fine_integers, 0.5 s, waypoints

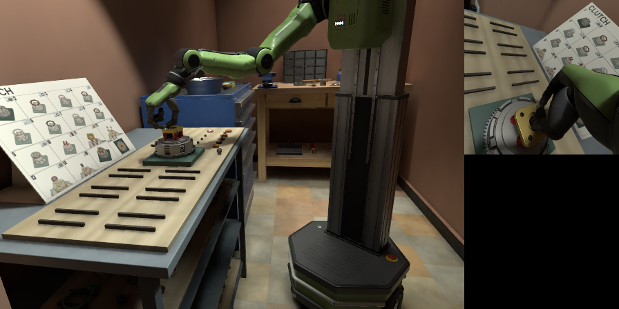R 738 -231 931, 0 0 -100, 99 -17 0, 1, tips 18 33 107, 19 54 108, 7 45 70, -10 41 63. Base. Camera 1144 554 1121, -62 -72 -31, -75 66 -5
73849,-23148,93079,-24018,-20220,10,120,1804,3340,10709,1871,5419,10839,667,4502,7031,-1013,4134,6261,0,0,0

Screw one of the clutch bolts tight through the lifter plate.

73923,-23101,93053,-23996,-20223,15,377,938,3254,10631,2653,5671,10807,662,4498,6992,-1011,4133,6226,4,0,8
